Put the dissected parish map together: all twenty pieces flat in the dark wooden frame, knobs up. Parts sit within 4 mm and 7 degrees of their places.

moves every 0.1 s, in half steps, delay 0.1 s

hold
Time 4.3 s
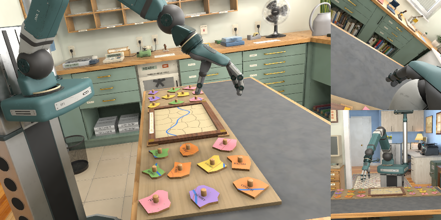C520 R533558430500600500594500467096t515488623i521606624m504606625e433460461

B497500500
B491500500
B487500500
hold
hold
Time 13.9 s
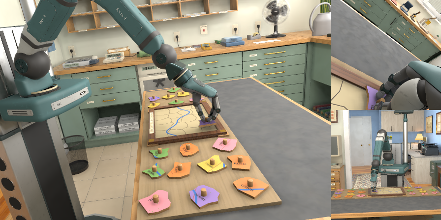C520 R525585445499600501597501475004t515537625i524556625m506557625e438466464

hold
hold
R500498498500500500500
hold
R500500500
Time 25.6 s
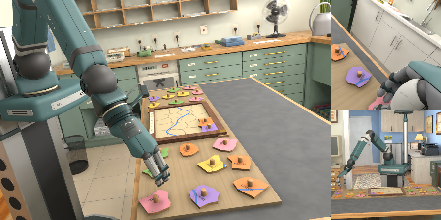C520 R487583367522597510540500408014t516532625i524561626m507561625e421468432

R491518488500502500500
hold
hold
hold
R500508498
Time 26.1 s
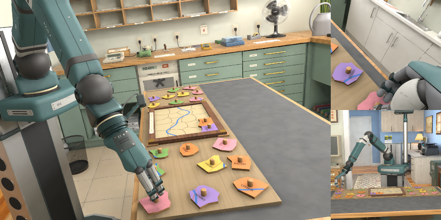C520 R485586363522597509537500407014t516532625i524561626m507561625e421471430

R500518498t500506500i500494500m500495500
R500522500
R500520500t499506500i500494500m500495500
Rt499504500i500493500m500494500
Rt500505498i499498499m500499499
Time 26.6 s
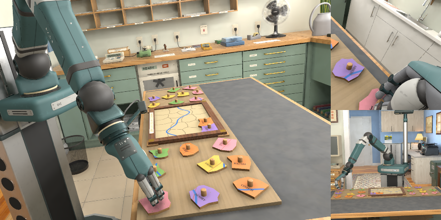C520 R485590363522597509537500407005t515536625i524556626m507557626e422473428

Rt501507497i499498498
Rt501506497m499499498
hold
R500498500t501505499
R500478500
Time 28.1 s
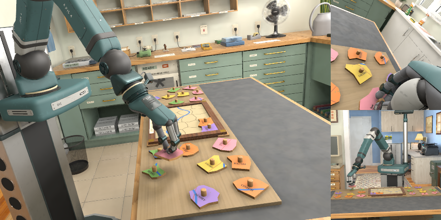C520 R495579396507600506571499430003t515538625i524556626m506557625e422461445

R532500586490462508500
R530500587490464508500
R530498587488464507500
R530500587488462507500
R532500588488464505500i499496499
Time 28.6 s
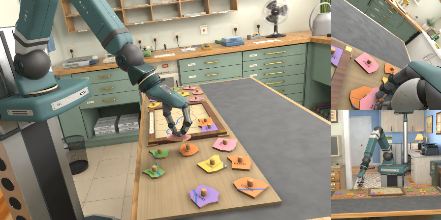C520 R501579417499600496590500457003t515538625i524556626m506557625e424459454

R531500593490464504500
R531500595490464504500
R531504595490464502500
R528510589492468500500
R521520565496480500500
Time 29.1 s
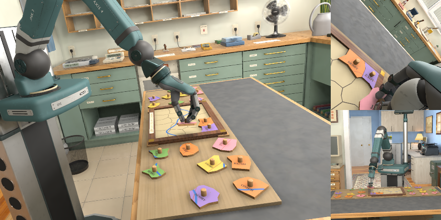C520 R508579440498599485599500489003t515538625i524556626m506557625e427458463

R512524537498490500500
R507518516500496500500
R502506506
hold
hold
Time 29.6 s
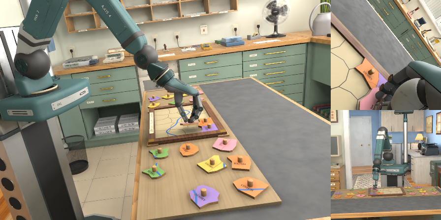C520 R511583446499599484600500496003t515538625i524556626m506557625e431460465

R500502500502502500500
R500504498504506500500
R500508498
R500512498
R500516498
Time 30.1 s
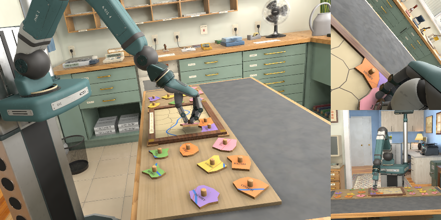C520 R511584446499599486600500493003t515538625i524556626m506557625e431460465

R500516496
R500514494
R498512492500502500500
R498510494
R500506498
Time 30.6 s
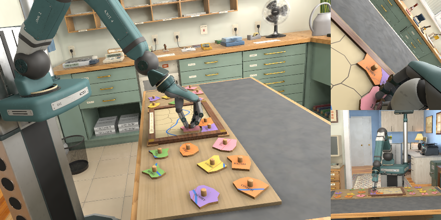C520 R511588445499599486600500492003t515538625i524555626m506557625e434462464

R502502498
R504500498
R506500498
R506500498
R506500496
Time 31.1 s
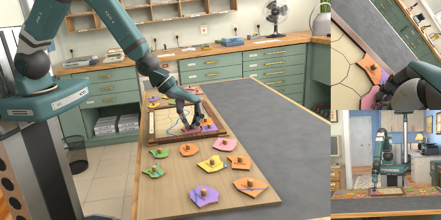C520 R511588445498599486600500492003t515538625i524555625m506557625e435463464

R506500496
hold
R502500498
hold
hold
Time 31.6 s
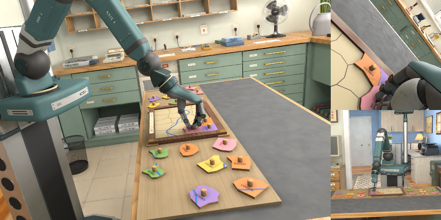C520 R512588444498599486600500492003t516538625i524555625m506557625e435464464

Rt500504499i499498499m500499500
R500500500502502500500t500501500i500499500
Rt500499500i500501500m500501500
R500498498t500497500i500503500m500503500
R502480496t500495500i500505500m500505500
R503464488500502498500
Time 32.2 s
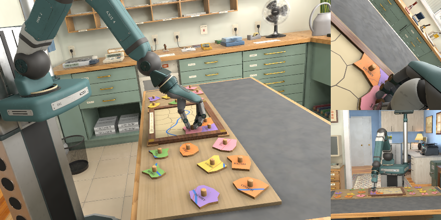C520 R512588444498599486600501491008t516535625i524557626m506559625e435463463

R512464457498506498500i500503500m500501500
R522478423498510500500
R529492400498512502500
R531498394498512502500t500500499
R529498394496512500500
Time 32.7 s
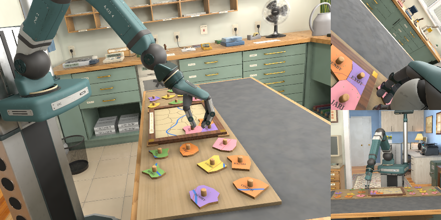C520 R518582428497599485599501484014t515532625i524561625m506561625e434464459

R531500392496512500500
R531500390496510500500
R531500390494508500500
R529498392494508498500
R529500392496508498500m501500500
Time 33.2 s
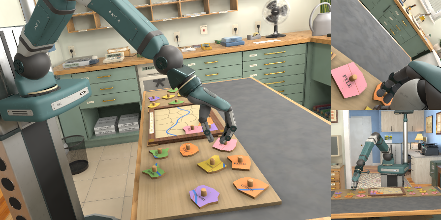C520 R526582401495598482597501475014t516532624i524561625m506561625e439473448

R529500392496508500500
R529502394496506500500
R527504403496506500500
R524510415496506500500
R515518443
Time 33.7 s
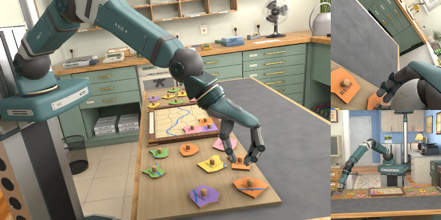C520 R534582375492598480595501469014t516532624i524561625m507561625e444489436

R506524470498502498500
R501518490
hold
hold
hold
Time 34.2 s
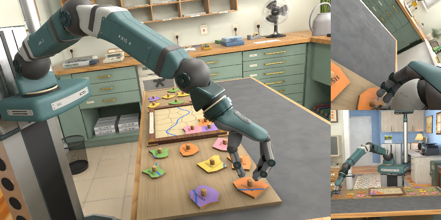C520 R536586369493598479594500467014t516532624i524561625m507561625e446497432

R502508500
R502518500t500504500i499494500m500495500
R500522500
R500520500i500494500m500495500
Rt499504501i500494500m500495500
Rt500501500i500499500m500499500
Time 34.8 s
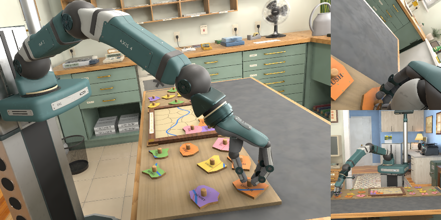C520 R536590369493598479594500467006t516535624i524556626m507557625e446500432

Rt500504499i499499499m499499499
hold
hold
R500498500
R500480500
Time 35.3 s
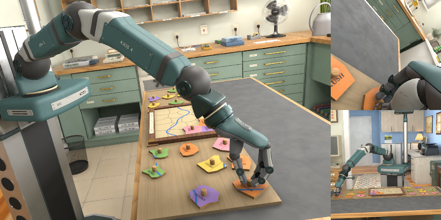C520 R536590369493598479594500467005t515535625i523555626m506556625e447500432

R496458502
R477444515504506498500
R454444532510514496500
R438460543516522493500
R432482545520526493500
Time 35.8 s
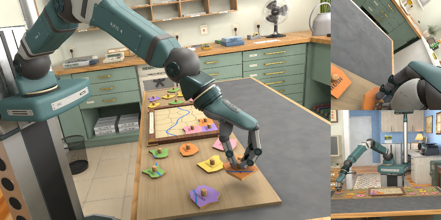C520 R530579373494598484592499461005t515536625i523555626m506556625e442489434

R436496543520530491500
R438500541519530489500
R440500539519532489500
R440500539519532489500
R436502541517530487500
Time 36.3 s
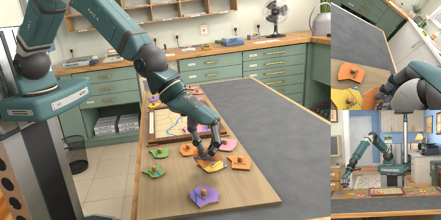C520 R514578385502600501578499438005t515536625i523555626m506556625e433472440

R432504545515530485500
R432514545513526487500
R442526541510518492500
R465536524506510496500
R486536509
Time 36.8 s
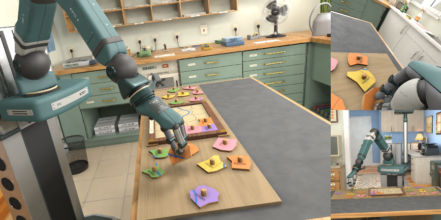C520 R498582396514598511563500422005t515536625i523555626m506556625e425463444

R498530502
R502520500
R504514502500498500500
R506514506
R508514506500498500500
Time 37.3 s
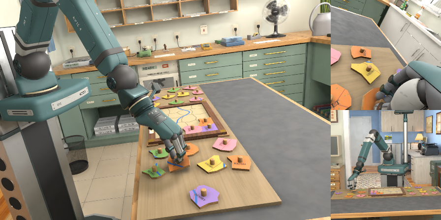C520 R498588396514598512563500422005t515536624i523555626m506556625e428466442

R506514504
hold
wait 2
Rt500501500i500499500
R500500500500498500500t500499500i500499500m500499500
Rt500498500i500502500m500502500
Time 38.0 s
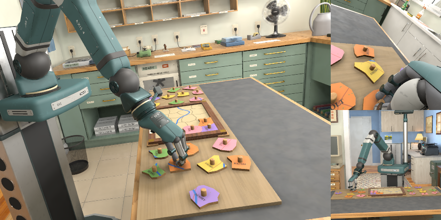C520 R499590397514598512563500423005t515535625i524555626m506556625e429468442

R498498502498498502500t500496500i500505500m500505500
R498498502494490506500
R500500502491482510500t500498500i500505500
R504502502487474513500
R504500502485470515500t500501500
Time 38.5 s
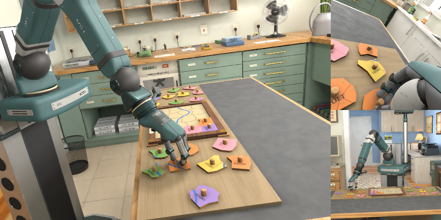C520 R499590397508599508570500429014t515531625i524561626m506561625e429467442

R502500502485470515500
R502500504483470513500
R502500504483468513500
R502500504483468511500t500506500i500494500m500495500
R502500504482472509500
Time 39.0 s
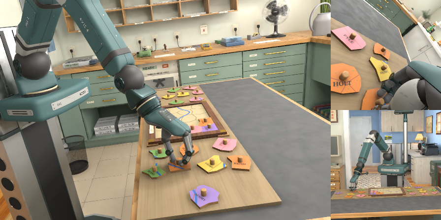C520 R499590397496600493587500451013t515532625i524562626m506561625e430468443

R500502504484476507500t500506500i500494500m500495500
R500500502490486504500t500502500i500495500m500495500
Rt500504499i500497499m500499499
Rt500506497i499497498m500499498
Rt500507498
